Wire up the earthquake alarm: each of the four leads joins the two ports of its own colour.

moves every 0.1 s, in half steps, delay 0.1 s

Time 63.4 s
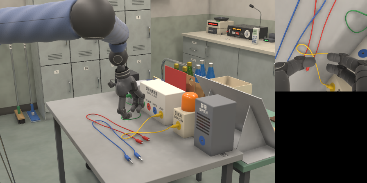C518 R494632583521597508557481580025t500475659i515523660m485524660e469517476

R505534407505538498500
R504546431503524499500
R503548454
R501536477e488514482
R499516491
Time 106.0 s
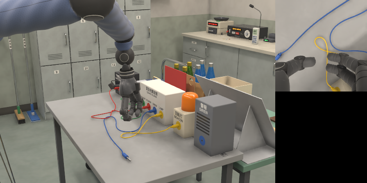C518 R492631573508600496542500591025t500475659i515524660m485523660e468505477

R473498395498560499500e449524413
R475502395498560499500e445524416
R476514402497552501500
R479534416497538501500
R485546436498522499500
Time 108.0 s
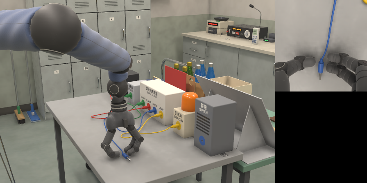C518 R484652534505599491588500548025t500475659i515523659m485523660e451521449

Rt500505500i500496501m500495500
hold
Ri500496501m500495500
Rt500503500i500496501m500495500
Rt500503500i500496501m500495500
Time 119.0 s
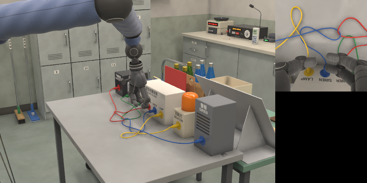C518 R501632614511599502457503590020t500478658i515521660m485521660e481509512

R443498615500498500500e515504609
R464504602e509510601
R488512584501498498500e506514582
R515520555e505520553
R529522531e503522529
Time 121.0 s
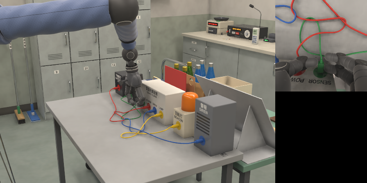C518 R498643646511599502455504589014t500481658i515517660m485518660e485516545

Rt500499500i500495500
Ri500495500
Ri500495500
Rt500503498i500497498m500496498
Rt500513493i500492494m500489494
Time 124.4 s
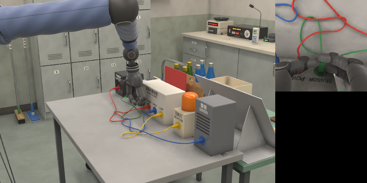C518 R499643646511599502454503589006t500484658i515502656m485522661e485516544

Rt500496500i500514503m500499499
Rt500499500i500509502m500495499
Rt500501500i500505502m500495500
R496488500e499494502
R490472498m500498500e497482501
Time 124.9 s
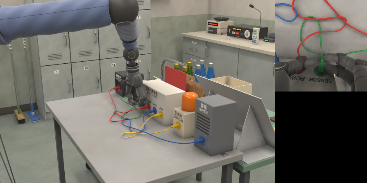C518 R499643646511599502454503589018t500479658i515518659m485520660e485516544

R483458495
R478456491
R482466491
hold
R496494500
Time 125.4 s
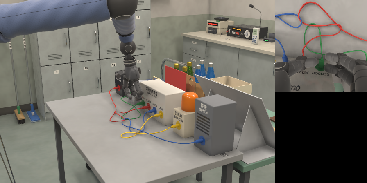C518 R495634644511599502454503589017t500479658i515519660m485519660e485510541

hold
R497498501
hold
hold
R498498499
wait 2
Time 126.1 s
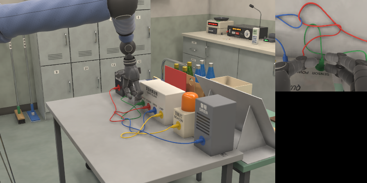C518 R495634644511599502454503589017t500479658i515519660m485519660e485510541

hold
R484472496t500492500i500509500m500508500
R474442490t500488501i500512500m500511500
R464416483m500510500e491454475
R456406480t500495500e488446471
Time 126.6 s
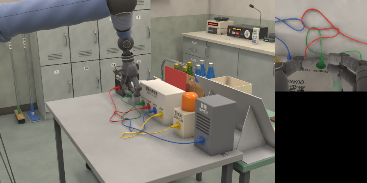C518 R492627643511599502454503589034t500471659i515527660m485527660e484507539

R454400480e485444473
R454398480e484448474
R454398480e482446474
R456402480e481446477
R462416483e474430483
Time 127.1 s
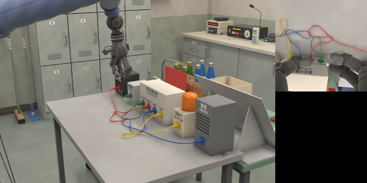C518 R481602637512599503454503589040t500468659i515531660m485530660e480492531

R468434487e467416491
R481460494e475440497
hold
hold
hold
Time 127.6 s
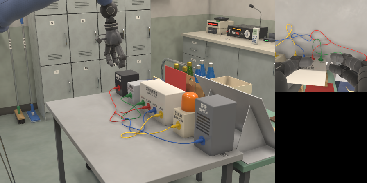C518 R476591635511599502454503589040t500468659i515531660m485530660e474477529

hold
hold
hold
hold
hold
hold
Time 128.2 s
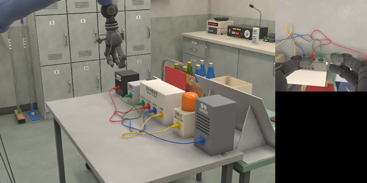C518 R476591635511599502454503589040t500468659i515531660m485530660e474477529

hold
hold
R496496500
hold
hold
hold
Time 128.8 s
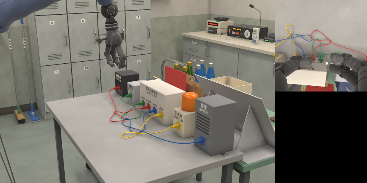C518 R476591635511599502454503589040t500468659i515531660m485530660e474477529

done
